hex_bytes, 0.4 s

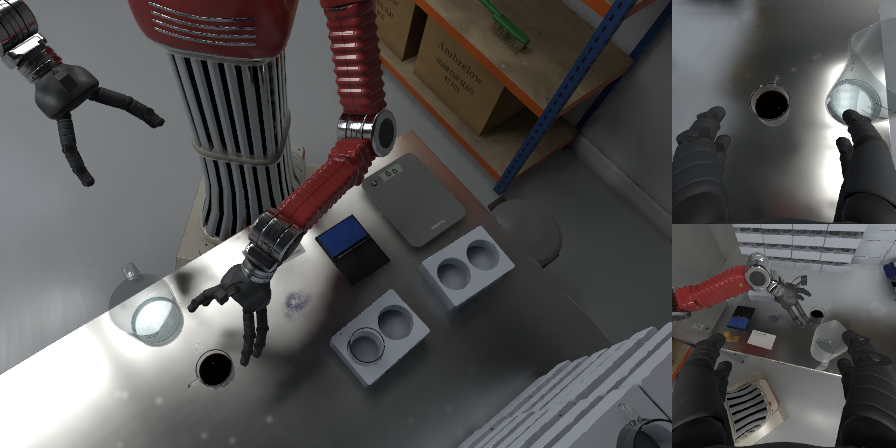R -317 728 491, 60 66 -45, -63 5 -77, 126, tips 18 -74 147, 18 74 147, -18 74 147, -18 -74 147. L -159 985 260, -42 76 -49, -73 3 68, 126, tips 18 74 147, 18 -74 147, -18 -74 147, -18 74 147. Camera 1098, 5 89 44, 100 -5 0

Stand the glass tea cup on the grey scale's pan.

8008008008008008000008008008008008008008008008008008008008CF6FC82D8006A875C000800800800800800800800800800800800800
